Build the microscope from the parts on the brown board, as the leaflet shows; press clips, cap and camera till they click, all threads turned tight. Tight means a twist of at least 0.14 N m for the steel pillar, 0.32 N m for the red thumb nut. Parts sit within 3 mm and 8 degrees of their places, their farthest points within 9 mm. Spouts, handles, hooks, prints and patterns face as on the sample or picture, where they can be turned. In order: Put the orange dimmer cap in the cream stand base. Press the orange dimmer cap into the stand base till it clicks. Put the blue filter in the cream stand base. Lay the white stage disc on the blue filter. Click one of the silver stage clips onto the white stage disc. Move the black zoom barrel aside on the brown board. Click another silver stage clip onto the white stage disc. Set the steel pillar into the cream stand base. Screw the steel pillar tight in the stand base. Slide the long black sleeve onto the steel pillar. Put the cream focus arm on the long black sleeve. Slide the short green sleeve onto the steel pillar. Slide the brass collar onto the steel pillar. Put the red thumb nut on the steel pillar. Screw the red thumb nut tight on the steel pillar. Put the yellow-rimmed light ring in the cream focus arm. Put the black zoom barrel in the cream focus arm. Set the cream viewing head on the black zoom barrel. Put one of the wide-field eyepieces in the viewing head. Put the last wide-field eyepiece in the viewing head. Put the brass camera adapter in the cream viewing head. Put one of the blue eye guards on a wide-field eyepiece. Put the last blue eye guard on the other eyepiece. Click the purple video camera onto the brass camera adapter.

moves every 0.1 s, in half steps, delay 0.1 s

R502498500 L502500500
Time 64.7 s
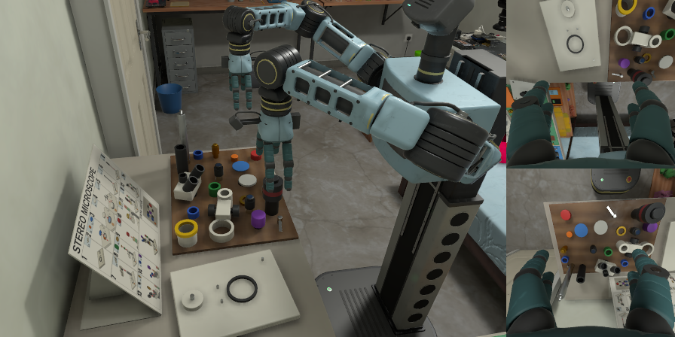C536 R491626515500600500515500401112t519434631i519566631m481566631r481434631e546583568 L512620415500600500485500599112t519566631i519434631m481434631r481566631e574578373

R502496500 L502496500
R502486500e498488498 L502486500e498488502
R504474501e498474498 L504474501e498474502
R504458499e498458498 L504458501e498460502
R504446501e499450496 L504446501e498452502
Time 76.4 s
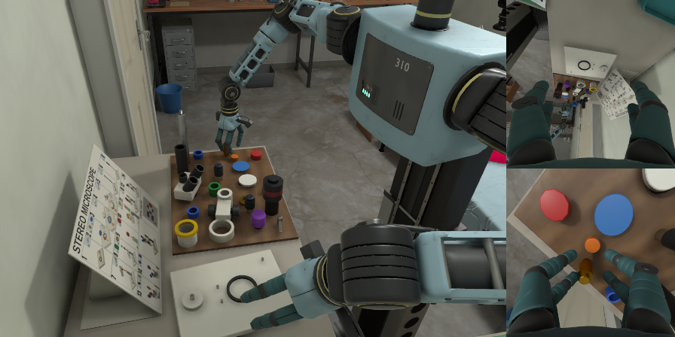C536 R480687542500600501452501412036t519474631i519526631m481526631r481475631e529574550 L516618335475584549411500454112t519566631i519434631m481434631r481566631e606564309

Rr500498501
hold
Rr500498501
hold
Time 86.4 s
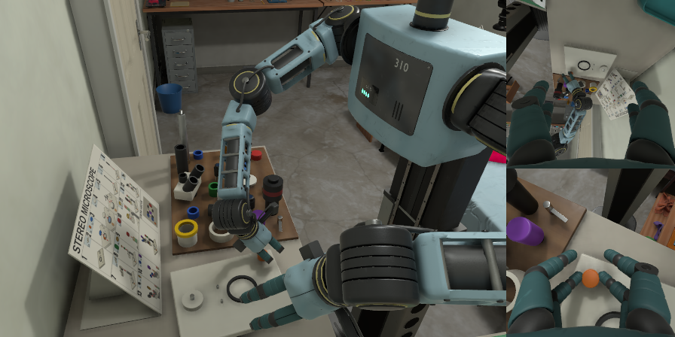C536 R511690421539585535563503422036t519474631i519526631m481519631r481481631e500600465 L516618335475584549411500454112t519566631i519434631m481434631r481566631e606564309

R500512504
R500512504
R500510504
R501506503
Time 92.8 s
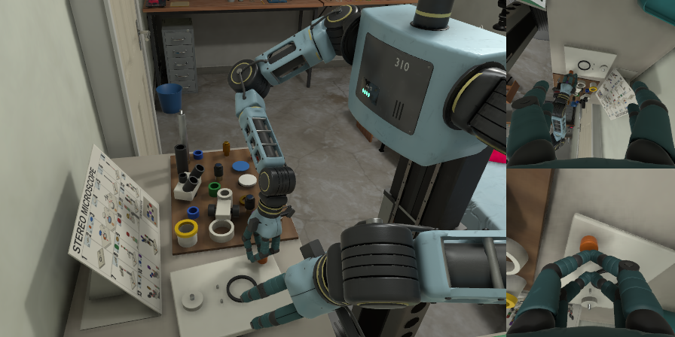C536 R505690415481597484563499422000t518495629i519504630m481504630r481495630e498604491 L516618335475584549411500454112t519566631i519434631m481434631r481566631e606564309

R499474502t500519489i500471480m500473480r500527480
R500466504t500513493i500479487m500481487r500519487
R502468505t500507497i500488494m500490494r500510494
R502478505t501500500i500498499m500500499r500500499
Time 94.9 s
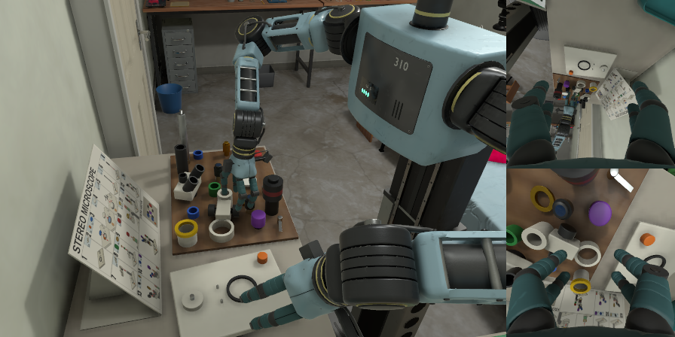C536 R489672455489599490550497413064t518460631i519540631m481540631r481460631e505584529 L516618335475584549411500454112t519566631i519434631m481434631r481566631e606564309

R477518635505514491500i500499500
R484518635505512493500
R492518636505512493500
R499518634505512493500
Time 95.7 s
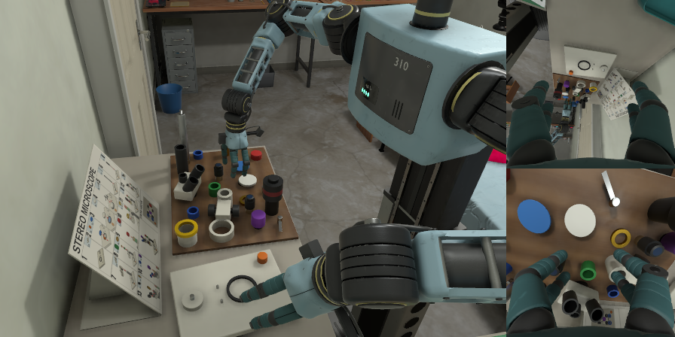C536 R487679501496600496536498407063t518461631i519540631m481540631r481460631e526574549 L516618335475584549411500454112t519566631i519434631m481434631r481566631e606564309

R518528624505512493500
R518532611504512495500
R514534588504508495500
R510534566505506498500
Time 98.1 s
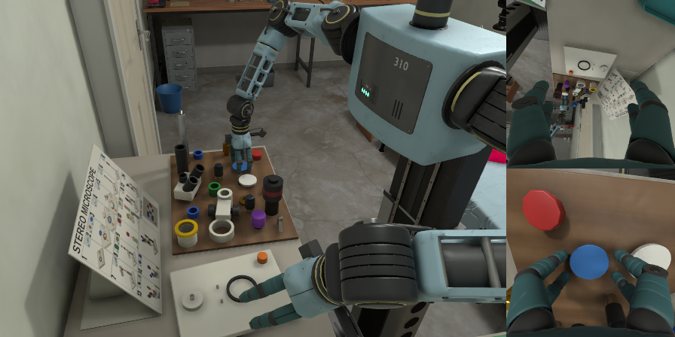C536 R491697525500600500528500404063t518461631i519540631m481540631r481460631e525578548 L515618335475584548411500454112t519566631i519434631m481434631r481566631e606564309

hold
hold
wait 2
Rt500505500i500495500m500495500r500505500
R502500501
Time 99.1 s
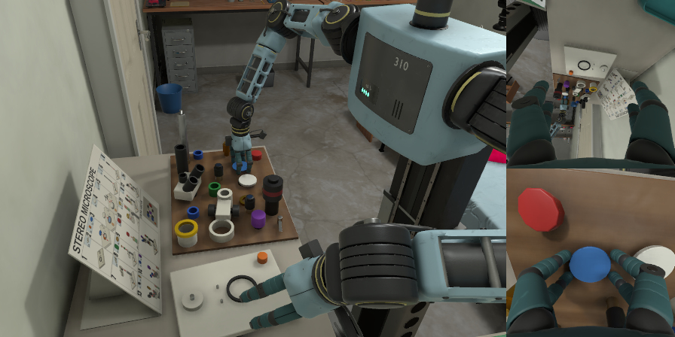C536 R491698525500600500528500404051t518467631i519534631m481534631r481466631e525578547 L516618335475584548411500454112t519566631i519434631m481434631r481566631e606564309

Rt500499500i500495500m500501500r500505500
R502500501t500502500i500497500m500497500r500503500
Rt500506499i500492498m500491499r500508499
Rt500510498i500487497m500485497r500513497
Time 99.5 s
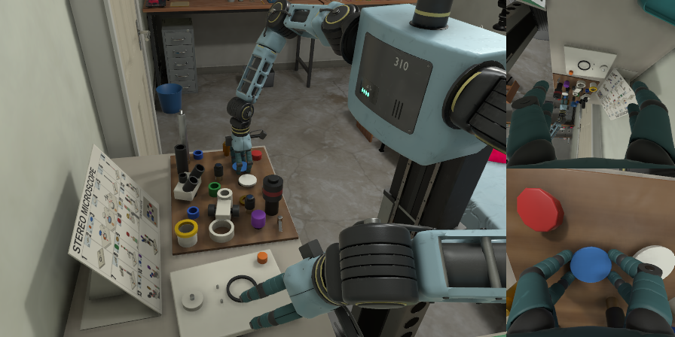C536 R491698525500600500528500404046t518469631i519531631m481532631r481469631e525578547 L516618335475584548411500454112t519566631i519434631m481434631r481566631e606564309

Ri500486497m500485497r500514497
hold
R502492501
R501478498
R500454494
R499428487500496500500
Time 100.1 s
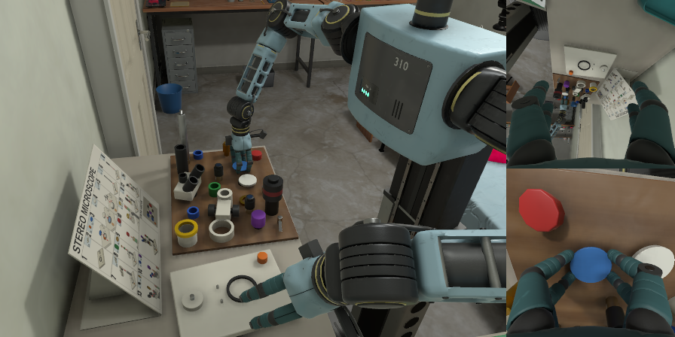C536 R491696525500600500528500404045t519470631i519531631m481532631r481469631e527576549 L516618335475584548411500454112t519566631i519434631m481434631r481566631e606564309

R495408468500488500500
R489400443500482500500
R485408413498476499500
R481428390498474499500
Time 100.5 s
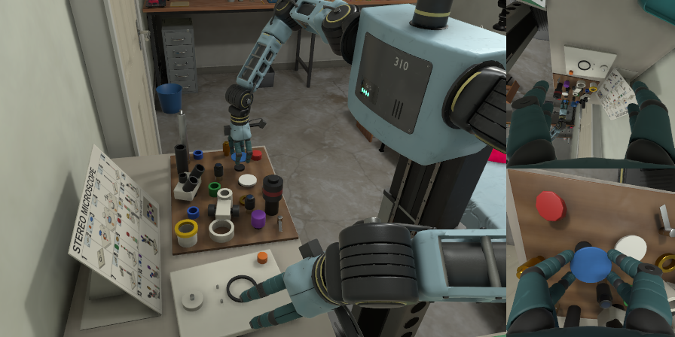C536 R489681519500600500534500406045t519470631i519531631m481532631r481469631e532571551 L516618335475584548411500454112t519566631i519434631m481434631r481566631e606564309

R477454374500472500500
R476478365500472500500
R475494361500474500500e411540446
R477504361498474499500e409538436
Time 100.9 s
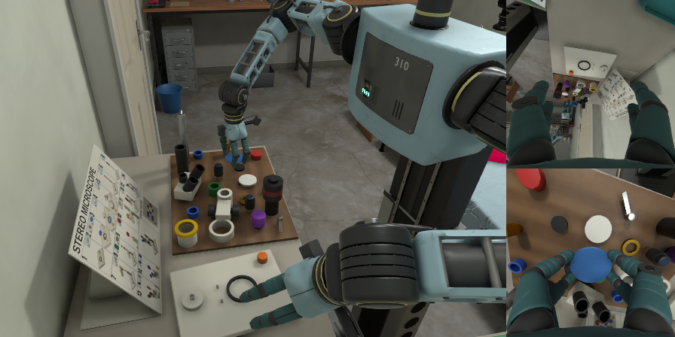C536 R485674498500600500549500413045t519470631i519531631m481532631r481469631e522576546 L516618335475584548411500454112t519566631i519434631m481434631r481566631e606564309

R482508361498474499500e408536425
R487510363500474500500e412534416
R493512359499474502500
R499512361499472502500
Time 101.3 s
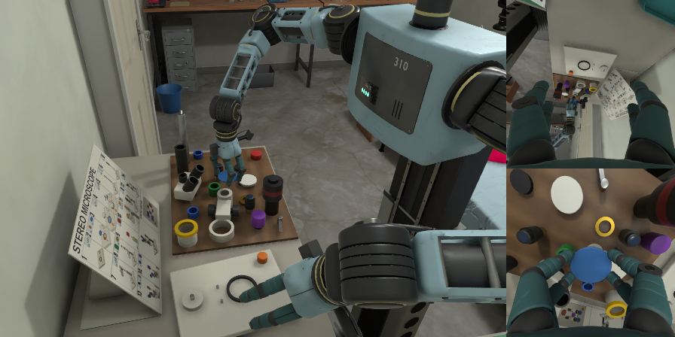C536 R482675474501600500562500421045t519470631i519531631m481532631r481469631e507582532 L516618335475584548411500454112t519566631i519434631m481434631r481566631e606564309

R503512360497472501500
R509512360497474501500
R516512361497474501500e453532384
R524512362500474500500e460526378
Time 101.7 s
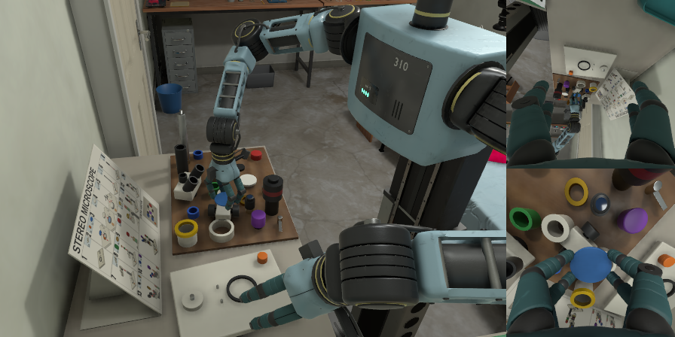C536 R482678450500600500573500432045t519470631i519531631m481532631r481469631e497588514 L516618335475584548411500454112t519566631i519434631m481434631r481566631e606564309

R528512363498474499500
R531512364497474501500
R535514366497474501500
R539516367497472501500
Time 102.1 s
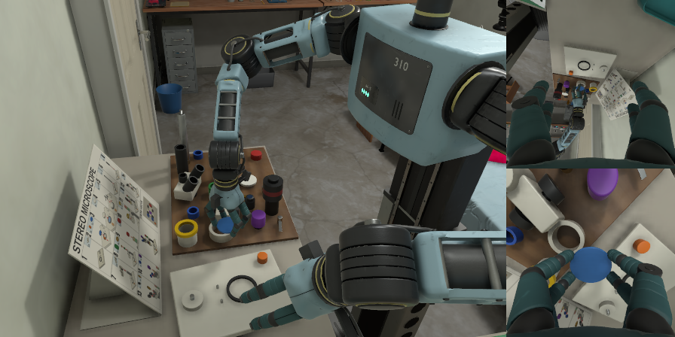C536 R486680427501600500583500444045t519470631i519531631m481532631r481469631e493593493 L516618335475584548411500454112t519566631i519434631m481434631r481566631e606564309

R537522371497474501500
R535526377497474501500
R530530396499478502500
R525530422499484502500
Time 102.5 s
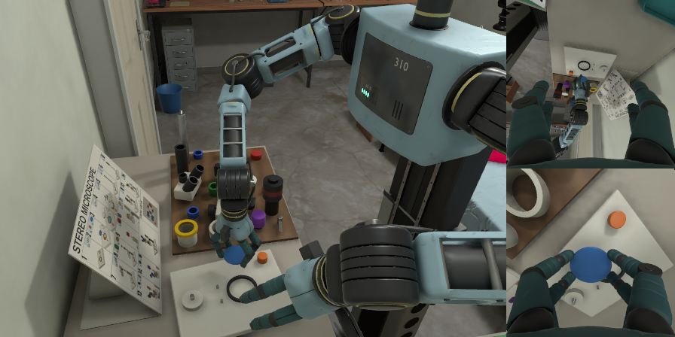C536 R492684405501600500590499457045t519470631i519531631m481532631r481469631e497598473 L516618335475584548411500454112t519566631i519434631m481434631r481566631e606564309

R517530449497490501500
R510530472
R505524487
hold
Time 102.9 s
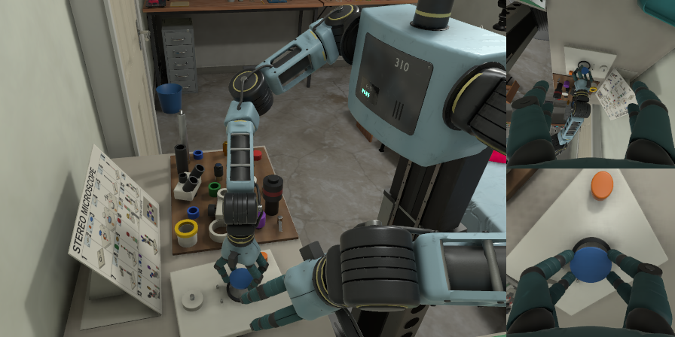C536 R495689395501600500593499463045t519470631i519531631m481532631r481469631e501602464 L516618335475584548411500454112t519566631i519434631m481434631r481566631e606564309

hold
hold
hold
hold
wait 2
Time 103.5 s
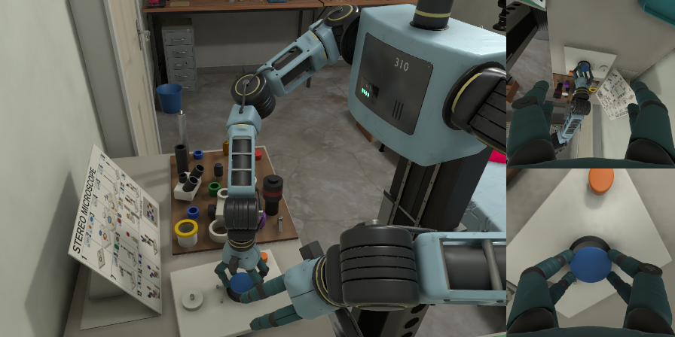C536 R495691395500600499593499463045t519470631i519531631m481532631r481469631e502602464 L516618335475584549411500454112t519566631i519434631m481434631r481566631e606564309

R500498506
hold
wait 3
R501502503
R500506504502498501500
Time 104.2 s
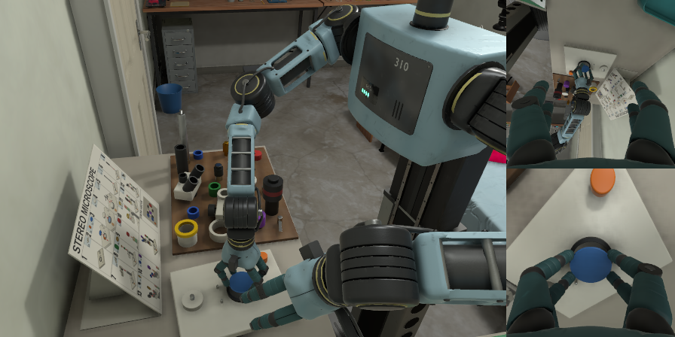C536 R495691395500600499593500463045t519470631i519531631m481532631r481469631e501602465 L516618335475584549411500454112t519566631i519434631m481434631r481566631e606564309

R500510504501498503500
R500512504
R500512504
R501512503
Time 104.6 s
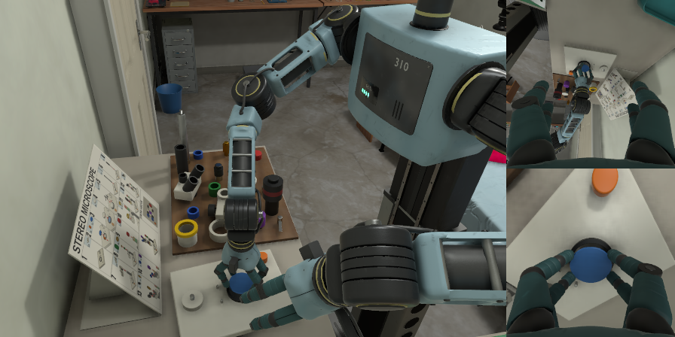C536 R495692396499600500593501464045t519470631i519531631m481532631r481469631e502603464 L516618335475584549411500454112t519566631i519434631m481434631r481566631e606564309

R503510503
R503510503
R501498503
hold
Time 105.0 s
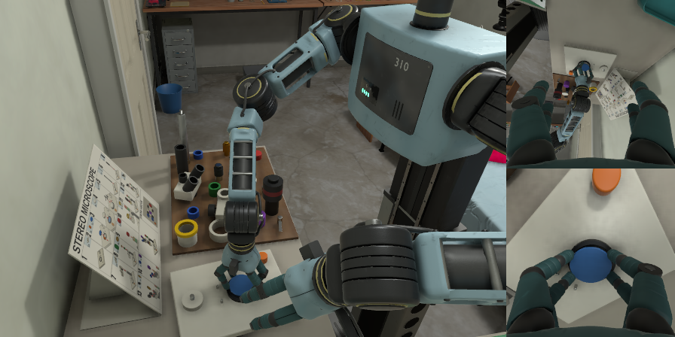C536 R495694396499600500593500464044t519470631i519530631m481531631r481469631e503603464 L516618335475584549411500454112t519566631i519434631m481434631r481566631e606564309

hold
hold
hold
hold
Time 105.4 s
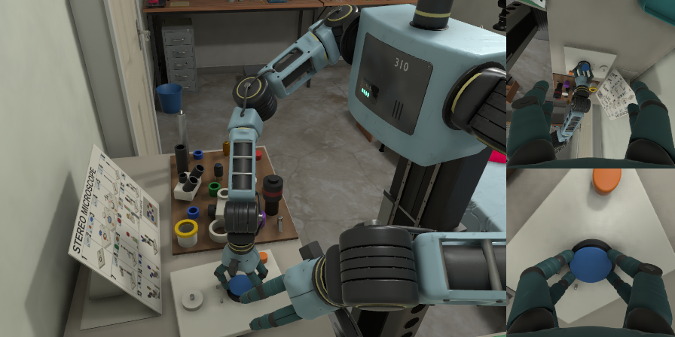C536 R495694396499600500593501464044t519470631i519530631m481531631r481469631e503603464 L516618335475584549411500454112t519566631i519434631m481434631r481566631e606564309

Rt500507499i501488498m501487498
Rt500503500i500494499m500494499r500506499
R501496503t500499500i500501500m500501500r500499500
Rt500498500i500502500m500502500r500498500
R501494503t500496500i500504500m500504500r500496500
R503486503t500496500i500504500m500504500r500496500
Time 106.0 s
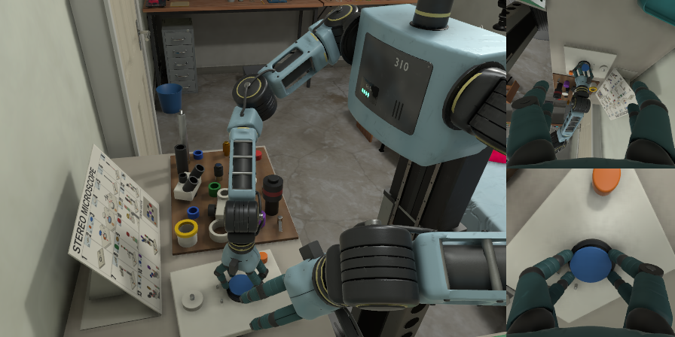C536 R495693396499600500593501464050t519467631i519533631m481534631r481467631e502603464 L516618335475584549411500454112t519566631i519434631m481434631r481566631e606564309

R503476503
R501470503m500501500
R499470502t500499500
Ri500501500
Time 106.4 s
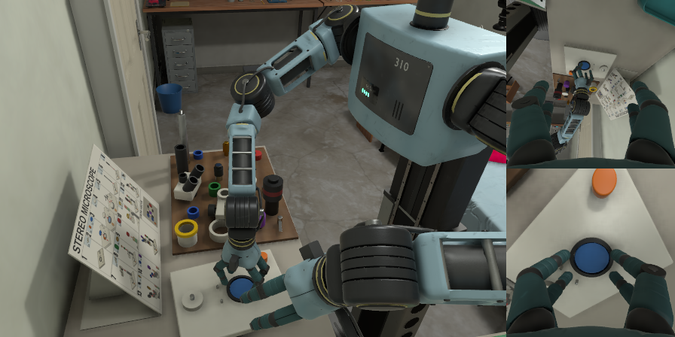C536 R495689396499600500593501464055t519464631i519536631m481536631r481464631e501601465 L516618335475584549411500454112t519566631i519434631m481434631r481566631e606564309

R501490503
hold
hold
R495492524500502500500t500497500i500503500m500503500r500497500
R490486550500504500500
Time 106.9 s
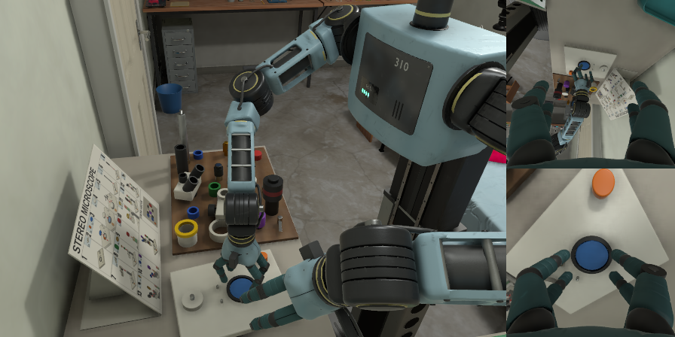C536 R495688396499600500593501464056t519464631i519536631m481536631r481464631e500600466 L516618335475584549411500454112t519566631i519434631m481434631r481566631e606564309

R480478582500508500500
R475474608500510500500m500501500
R471470624500512500500
R469470629501512498500
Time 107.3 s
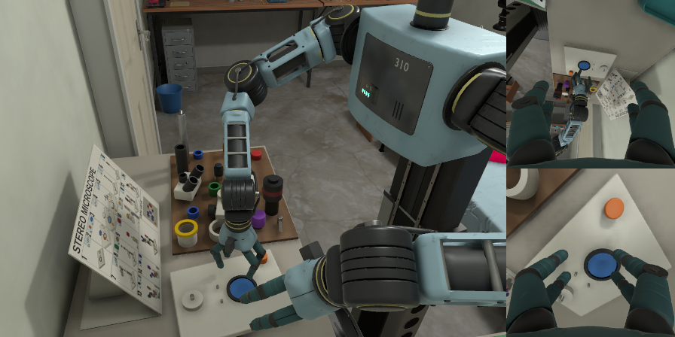C536 R491685409499600500591501459061t519461631i519538631m481539631r481461631e495597482 L516618335475584549411500454112t519566631i519434631m481434631r481566631e606564309

R470470632501512498500
R474470633501512498500
R480470633501514498500e509460619
R486470636501514498500
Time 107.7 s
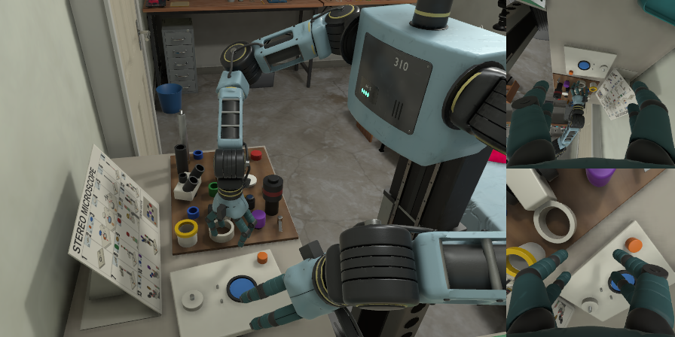C536 R486679431499600499588501453061t519461631i519539631m481539631r481461631e494591503 L516618335475584549411500454112t519566631i519434631m481434631r481566631e606564309

R492470636503514499500
R500470637503512499500
R507470635503512499500
R516470634501512498500
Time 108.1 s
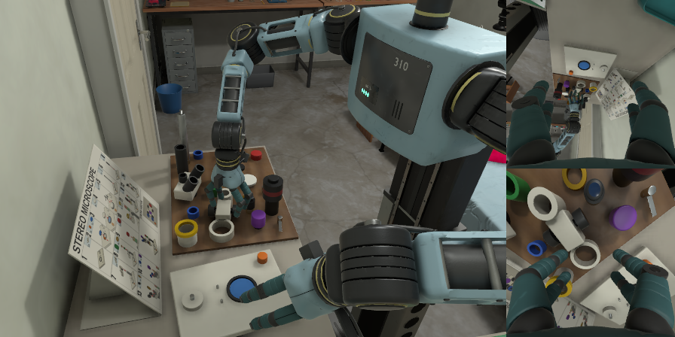C536 R485674453499600500584500446061t519461631i519539631m481539631r481461631e501585523 L516618335475584549411500454112t519566631i519434631m481434631r481566631e606564309

R523472632500512500500
R529472633500512500500
R534478632503512499500
R538486632503514499500
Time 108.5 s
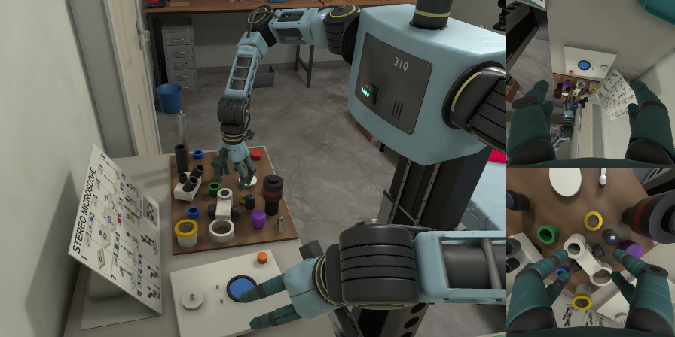C536 R488669475499600499581500441061t519461631i519539631m481539631r481461631e515578541 L516618335475584549411500454112t519566631i519434631m481434631r481566631e606564309

R540508628503514499500
R539530619501512498500
R532560597501512498500
R522578572500510500500
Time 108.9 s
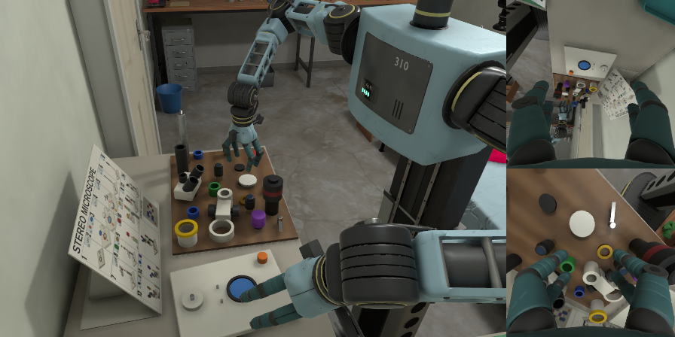C536 R495671496500600500576500435061t519461631i519539631m481539631r481461631e529573550 L516618335475584549411500454112t519566631i519434631m481434631r481566631e606564309

R513580545502510501500
R507568526
R506550513
R505536504500502500500
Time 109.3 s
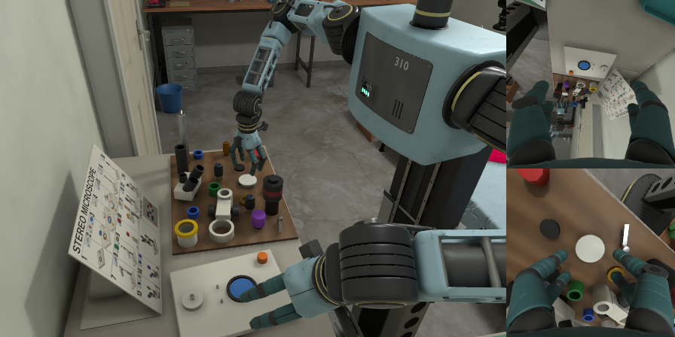C536 R497684504500600500572500431061t519461631i519539631m481539631r481461631e527575549 L515618335475584548411500454112t519566631i519434631m481434631r481566631e606563309

R504520501
hold
hold
hold
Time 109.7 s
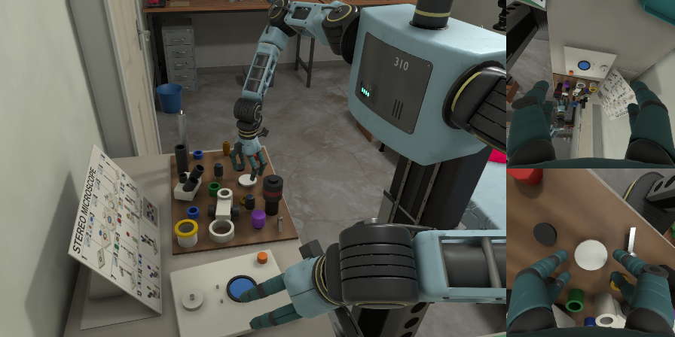C536 R497688505500600500572500431061t519461631i519539631m481539631r481461631e525576548 L516618335475584548411500454112t519566631i519434631m481434631r481566631e606564309

hold
hold
hold
R503500499
R503500497
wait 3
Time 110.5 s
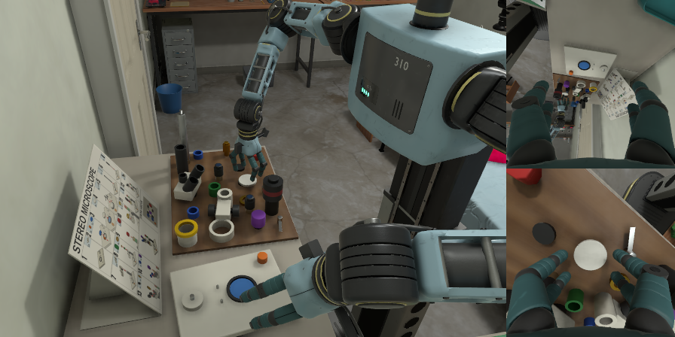C536 R497688504500600500572500431061t519461631i519539631m481539631r481461631e525577548 L516618335475584548411500454112t519566631i519434631m481434631r481566631e606564309

R502520501
R502540501
R502550501
R500544500e470520478
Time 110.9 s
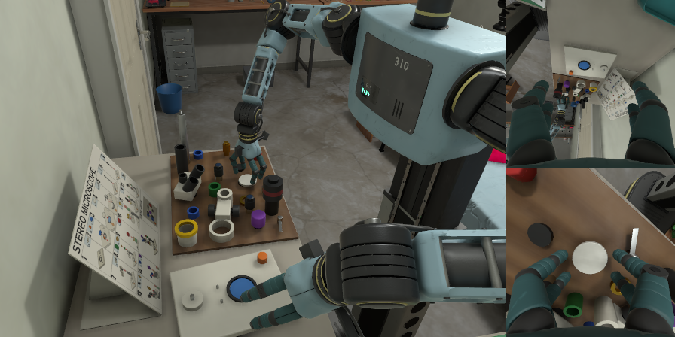C536 R497693504500600500572500431061t519461631i519539631m481539631r481461631e522579546 L516618335475584548411500454112t519566631i519434631m481434631r481566631e606564309

R500528500
hold
hold
hold
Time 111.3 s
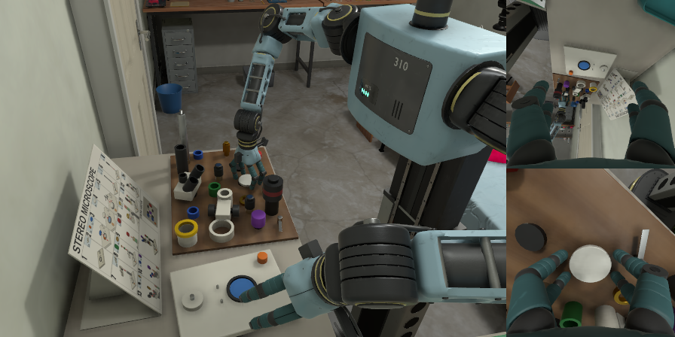C536 R497697504500600500572500431061t519461631i519539631m481539631r481461631e520581544 L516618335475584548411500454112t519566631i519434631m481434631r481566631e606564309

hold
hold
R502500501t500505500i500495500m500495500r500505500
R502502501
Rt500505500i500495500m500495500r500505500
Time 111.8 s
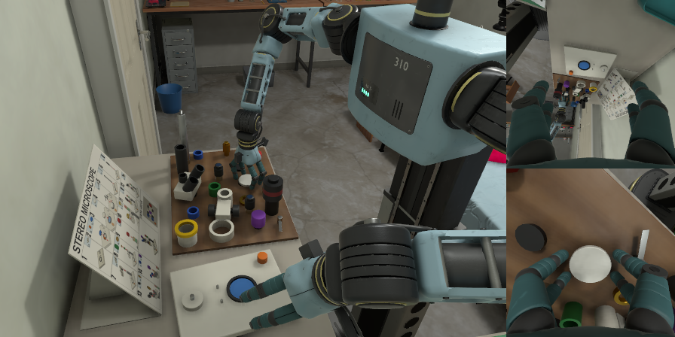C536 R497697504500600500572500431055t519465631i519536631m481536631r481464631e520581544 L516618335475584548411500454112t519566631i519434631m481434631r481566631e606564309

Rt500505500i500495500m500495500r500505500
Rt500505500i500495500m500495500r500505500
Rt500505500i500495500m500495500r500501500
Rt500501500i500498500m500499500r500502500
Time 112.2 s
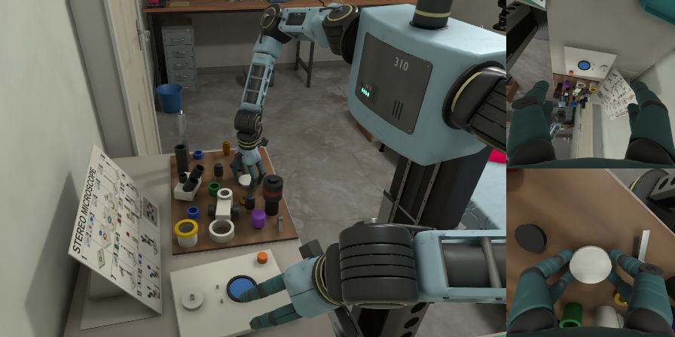C536 R497697504500600500572500431048t519468631i519532631m481532631r481467631e520581544 L516618335475584548411500454112t519566631i519434631m481434631r481566631e606564309

Rt500505499i500492499m500492499r500508499
Rt500509498i500486497m500486497r500515497
Rt500512497i500483496m500483496r500518496
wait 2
R503486499
